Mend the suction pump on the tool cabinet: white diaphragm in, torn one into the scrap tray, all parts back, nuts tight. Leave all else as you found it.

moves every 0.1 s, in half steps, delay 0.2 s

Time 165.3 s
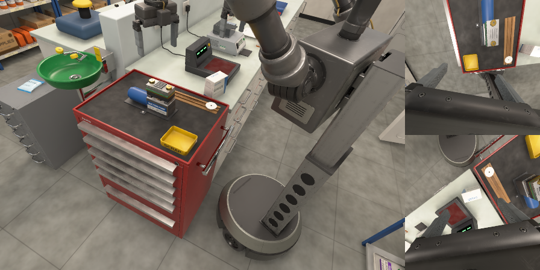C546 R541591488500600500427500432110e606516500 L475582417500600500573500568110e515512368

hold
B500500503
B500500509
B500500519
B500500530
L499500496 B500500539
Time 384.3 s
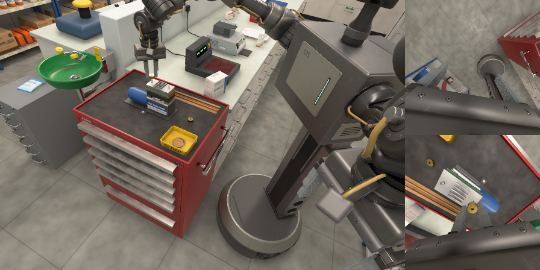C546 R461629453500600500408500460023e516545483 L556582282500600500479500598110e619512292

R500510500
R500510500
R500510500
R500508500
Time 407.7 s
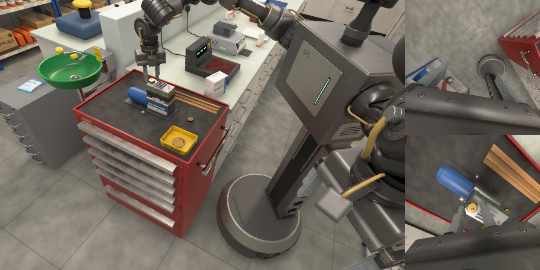C546 R461634453500600500588500547034e514549484 L556582282500600500479500598110e619512292

R500500500500378500500
R501500502500378500500e500500500
R502496499500378500500e499502503
R501500502500378500500e498504504
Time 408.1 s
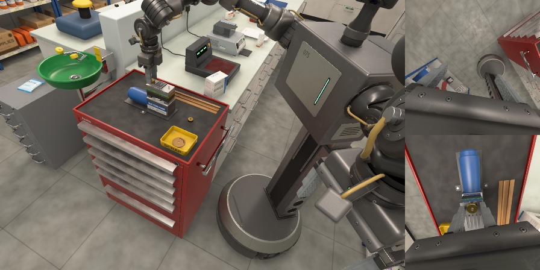C546 R461634453500600500511500599034e514549484 L556582282500600500479500598110e619512292

R498500501500380500500e500500500
R498502501500380500500e500500500
R500500500500378500500e500500500
R502498499500376500500e499502503
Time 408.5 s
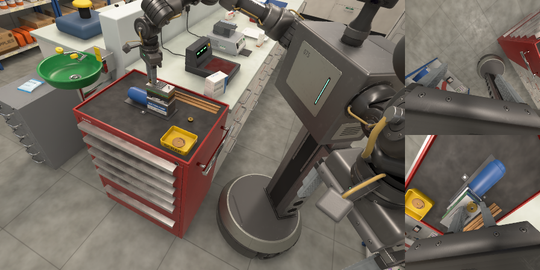C546 R461634453500600500431500572034e514549484 L556582282500600500479500598110e619512292

R500500500500378500500
R500500500500378500500e502496499
R500500500500378500500e500502500
R501500502500404500500
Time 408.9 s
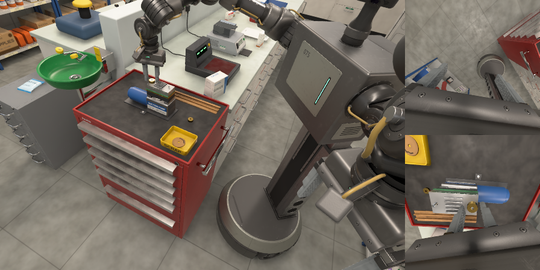C546 R461634453500600500400500493034e514549484 L556582282500600500479500598110e619512292

R501500502500450500500
hold
hold
R500500500
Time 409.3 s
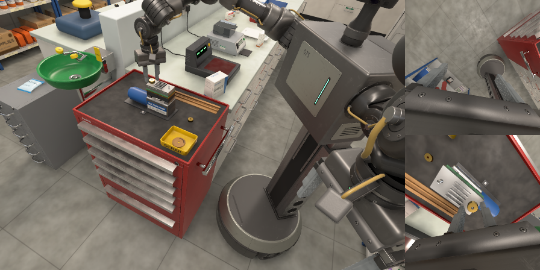C546 R461634453500600500413500451034e514548484 L556582282500600500479500598110e619512292

R500500500500500500466
hold
R500500500
hold
hold
